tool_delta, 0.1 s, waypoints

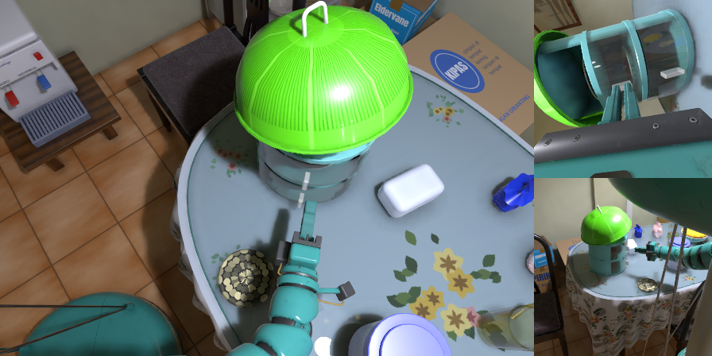R 89 663 226, 20 14 97, -3 99 -13, 7. Camera 833, 1 92 40, 100 -1 0

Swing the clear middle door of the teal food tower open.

R502495535499500500502
